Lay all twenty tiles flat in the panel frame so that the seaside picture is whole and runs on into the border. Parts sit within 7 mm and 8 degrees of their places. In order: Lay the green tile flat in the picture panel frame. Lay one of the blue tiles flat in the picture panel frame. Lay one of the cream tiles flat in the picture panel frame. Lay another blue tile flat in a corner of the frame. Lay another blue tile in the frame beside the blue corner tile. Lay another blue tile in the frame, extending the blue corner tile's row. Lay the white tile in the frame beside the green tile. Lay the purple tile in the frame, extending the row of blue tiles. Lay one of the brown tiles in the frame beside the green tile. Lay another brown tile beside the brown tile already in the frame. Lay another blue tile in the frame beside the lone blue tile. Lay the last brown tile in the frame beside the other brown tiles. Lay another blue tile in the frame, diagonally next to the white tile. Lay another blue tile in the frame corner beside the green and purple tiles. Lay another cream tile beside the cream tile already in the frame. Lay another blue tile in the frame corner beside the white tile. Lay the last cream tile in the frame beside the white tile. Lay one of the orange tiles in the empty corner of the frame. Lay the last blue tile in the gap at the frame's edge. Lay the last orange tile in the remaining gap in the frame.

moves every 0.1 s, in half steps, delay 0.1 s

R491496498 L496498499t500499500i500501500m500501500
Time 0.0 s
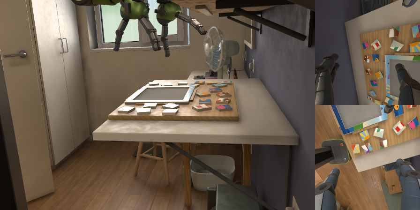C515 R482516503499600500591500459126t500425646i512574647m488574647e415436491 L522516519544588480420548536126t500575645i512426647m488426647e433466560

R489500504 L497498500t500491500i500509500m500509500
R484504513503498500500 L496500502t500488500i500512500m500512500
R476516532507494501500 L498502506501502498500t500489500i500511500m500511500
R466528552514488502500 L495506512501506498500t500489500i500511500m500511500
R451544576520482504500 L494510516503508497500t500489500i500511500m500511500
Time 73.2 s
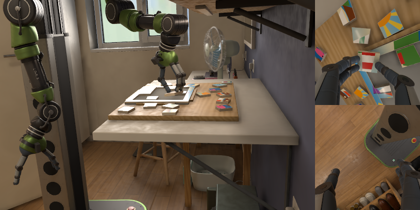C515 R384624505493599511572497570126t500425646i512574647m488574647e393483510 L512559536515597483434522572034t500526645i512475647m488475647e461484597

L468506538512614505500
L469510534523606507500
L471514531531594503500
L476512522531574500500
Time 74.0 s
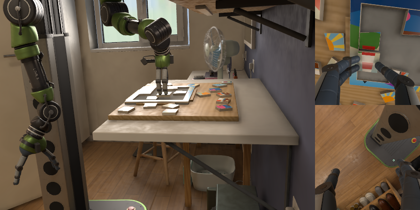C515 R384624505493599511572497570126t500425646i512574647m488574647e393483510 L504562545500600498519502598034t500526645i512475647m488475647e454486599

hold
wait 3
L502502501499500502500
L502504501
L502510501
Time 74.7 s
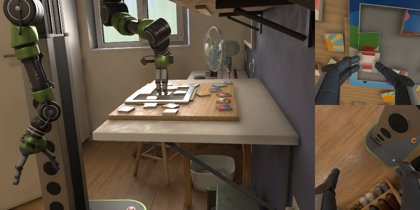C515 R384624505493599511572497570126t500425646i512574647m488574647e393483510 L503562545500600499520501598034t500526645i512475647m488475647e454486599

L499516502
L497520500
L496518499
L497512500
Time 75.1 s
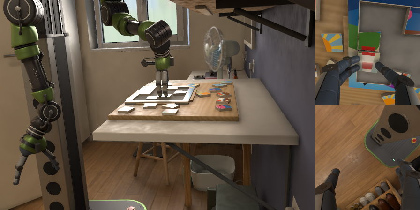C515 R384624505493599511572497570126t500425646i512574647m488574647e393483510 L503565545499600498520502598034t500526645i512475647m488475647e455486598

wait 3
Lt500488496i500509497
Lt500491497i500506498m500507498
Lt500499499i500501499m500501499
Lt500504501i500497500m500497500
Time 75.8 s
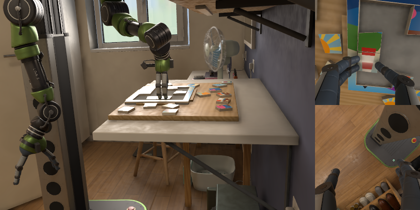C515 R384624505493599511572497570126t500425646i512574647m488574647e393483510 L503566545499600498520502598034t500526645i512474647m488474647e455486598

Lt500505501
hold
Lt500502500
L499492502
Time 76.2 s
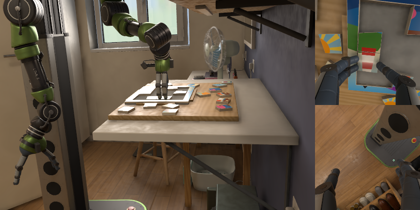C515 R384624505493599511572497570126t500425646i512574647m488574647e393483510 L503566545499600498520502598041t500530646i512472646m488472647e455486598

L500484500
L508480499498506499500
L521480497500514500500
L544480495500528500500
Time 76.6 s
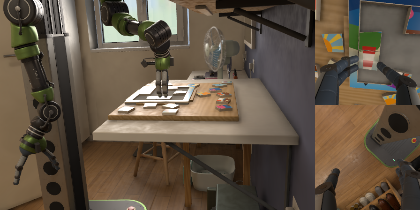C515 R384624505493599511572497570126t500425646i512574647m488574647e393483510 L504564545500600498521502598041t500530645i512472646m488472647e454486598

L569476490500542500500
L594480485500556500500
L611486484501568498500
L619498483501574498500
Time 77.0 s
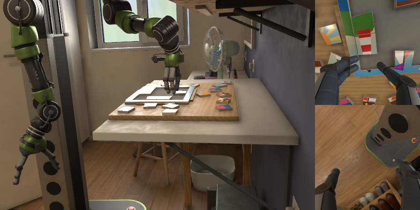C515 R384624505493599511572497570126t500425646i512574647m488574647e393483510 L515561543498600498545502590041t500530645i512472646m488472647e458484596

L621506482500578497500
L614514484500574497500
L601516486500566497500
L577512490500552497500
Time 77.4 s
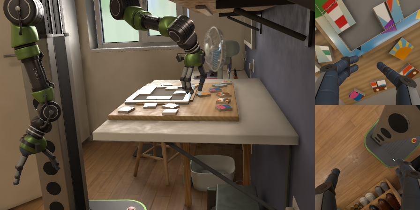C515 R384624505493599511572497570126t500425646i512574647m488574647e393483510 L537562539498600500581502559041t500530645i512472646m488472647e469479589

L552506492500536497500
L527502496500520497500
L511500499
hold
